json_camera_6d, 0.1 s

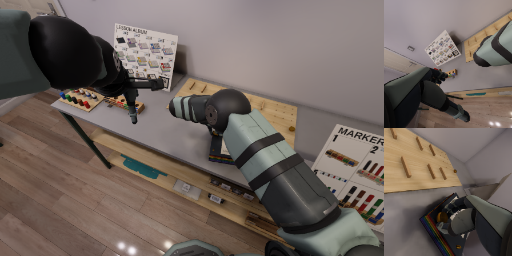R 104 23 737, 0 64 77, 100 1 0, 19, tips 13 23 105, 20 56 105, 5 54 105, -8 36 47. L -148 -57 439, 0 63 77, 21 76 -62, 81, tips 13 10 103, 18 -89 104, 3 -89 105, -11 -90 102. Base. Camera 1457, 0 -63 -77
{"right": {"position": [0.104, 0.023, 0.737], "rotation": [0.007, -0.766, 0.643, 1.000, 0.009, -0.001], "gripper": 0.019, "thumb": [0.013, 0.023, 0.105], "index": [0.020, 0.056, 0.105], "middle": [0.005, 0.054, 0.105], "ring": [-0.008, 0.036, 0.047]}, "left": {"position": [-0.148, -0.057, 0.439], "rotation": [0.978, -0.161, 0.133, 0.209, 0.757, -0.620], "gripper": 0.081, "thumb": [0.013, 0.010, 0.103], "index": [0.018, -0.089, 0.104], "middle": [0.003, -0.089, 0.105], "ring": [-0.011, -0.090, 0.102]}, "base": [0.000, 0.000, 0.000]}

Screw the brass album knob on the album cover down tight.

{"right": {"position": [0.105, 0.024, 0.736], "rotation": [-0.229, -0.745, 0.626, 0.973, -0.169, 0.155], "gripper": 0.021, "thumb": [0.013, 0.023, 0.104], "index": [0.020, 0.056, 0.105], "middle": [0.005, 0.054, 0.105], "ring": [-0.008, 0.036, 0.047]}, "left": {"position": [-0.148, -0.057, 0.439], "rotation": [0.978, -0.160, 0.134, 0.209, 0.757, -0.620], "gripper": 0.081, "thumb": [0.013, 0.010, 0.103], "index": [0.018, -0.089, 0.104], "middle": [0.003, -0.089, 0.105], "ring": [-0.011, -0.090, 0.102]}, "base": [0.000, 0.000, 0.000]}
